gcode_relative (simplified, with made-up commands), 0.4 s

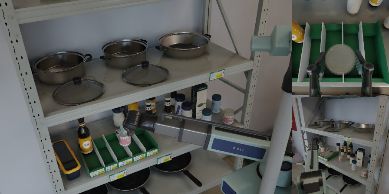R 611 499 159, 67 1 -74, 1 -100 0, 61. Base. Camera -533 889 1075, 78 -36 -51, -44 -89 -5

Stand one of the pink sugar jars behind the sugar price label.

G91 G1 X-10.0 Y-39.8 Z0.3 A0.1 B0.2 C-15.0 S50.9
